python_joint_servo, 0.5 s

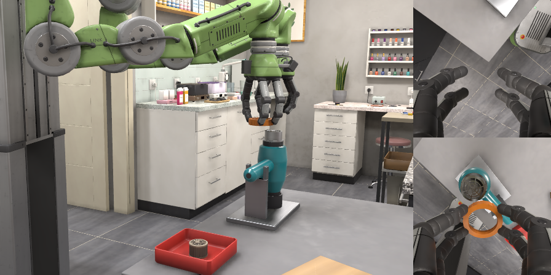R joints -31 -1 86 27 120 147 -148, 483 40 242, 1 0 -100, 49 -87 1, 40, tips 19 -26 146, 18 29 146, -18 31 146, -18 -29 146. L joints 11 -5 86 34 115 154 119, 520 287 241, -1 -1 -100, -96 -26 1, 41, tips 18 29 146, 18 -28 147, -18 -28 146, -18 28 146. Torso joints 792. Base. Camera 500 -1017 364, -14 98 -16, 99 14 1
right.servo_j([-0.534, -0.018, 1.504, 0.478, 2.102, 2.562, -2.589])
right.gripper.move(0.040)
right.move_thumb(0.019, -0.026, 0.146)
right.move_index(0.018, 0.029, 0.146)
right.move_middle(-0.018, 0.031, 0.146)
right.move_ring(-0.018, -0.029, 0.146)
left.servo_j([0.199, -0.094, 1.502, 0.596, 2.002, 2.691, 2.068])
left.gripper.move(0.041)
left.move_thumb(0.018, 0.029, 0.146)
left.move_index(0.018, -0.028, 0.147)
left.move_middle(-0.018, -0.028, 0.146)
left.move_ring(-0.018, 0.028, 0.146)
torso.move(0.792)
base.move(0.000, 0.000, 0.000)

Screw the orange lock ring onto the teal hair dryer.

right.servo_j([-0.561, -0.027, 1.529, 0.450, 2.130, 2.537, -2.569])
right.gripper.move(0.025)
right.move_thumb(0.018, -0.013, 0.142)
right.move_index(0.018, 0.011, 0.141)
right.move_middle(-0.018, 0.010, 0.141)
right.move_ring(-0.018, -0.010, 0.141)
left.servo_j([0.198, -0.100, 1.486, 0.624, 2.001, 2.691, 2.069])
left.gripper.move(0.042)
left.move_thumb(0.019, 0.029, 0.146)
left.move_index(0.018, -0.029, 0.147)
left.move_middle(-0.018, -0.029, 0.146)
left.move_ring(-0.018, 0.029, 0.146)
torso.move(0.793)
